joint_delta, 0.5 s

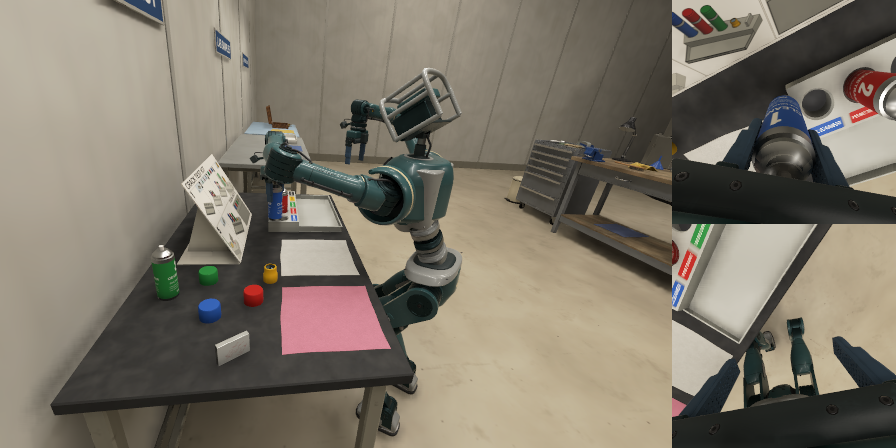R joints 133 36 -95 110 -50 97 -105, 334 -112 277, 0 0 -100, 0 -100 0, 110. L joints 115 47 -105 96 -73 93 -129, 472 235 156, -1 1 -100, 5 -100 -1, 51. Torso joints 284. Base. Camera -279 1066 541, 46 -80 -40, -85 -53 8

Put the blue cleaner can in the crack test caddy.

L478408527447511494473490 B500500500
